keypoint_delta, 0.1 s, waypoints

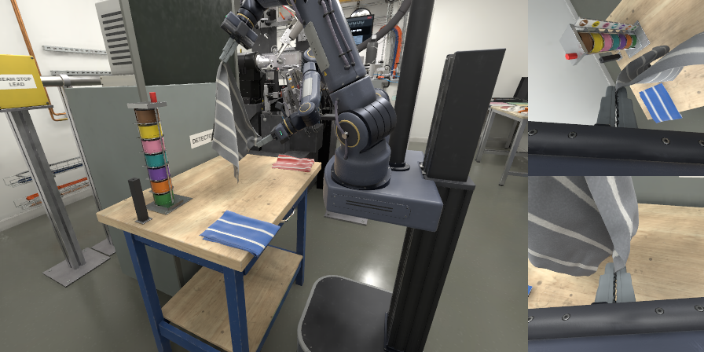R -24 241 955, -85 51 14, 17 0 99, 2. L -129 -69 891, -56 80 -21, 75 59 30, 2. Base. Camera 1247, -1 37 93, 100 3 0

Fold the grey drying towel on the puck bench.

R510499514498497485493497476 L503501492496499504502505508 B500500500
